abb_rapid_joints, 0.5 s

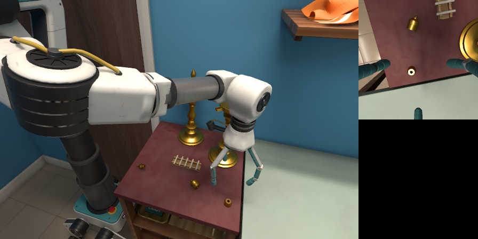R joints 76 16 -96 71 81 -76 10, 656 -38 134, -1 1 -100, 67 74 0, 111, tips 0 -62 199, 54 31 200, -53 31 200. Torso joints 523. Camera 619 -446 638, -24 76 -60, 95 30 -1
MoveAbsJ [76.1,15.7,-96.5,71.3,80.8,-76.0,9.5], vmax, fine, tool0;
g_MoveTo 111.1;
Set_thumb [0.0,-61.6,199.5];
Set_index [54.1,31.2,199.5];
Set_middle [-53.4,31.0,199.8];
Set_torso [523.1];

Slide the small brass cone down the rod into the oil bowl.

MoveAbsJ [69.3,10.3,-98.9,54.7,79.7,-67.9,0.3], vmax, fine, tool0;
g_MoveTo 111.6;
Set_thumb [0.0,-61.0,199.5];
Set_index [54.6,31.8,199.6];
Set_middle [-53.7,31.1,199.8];
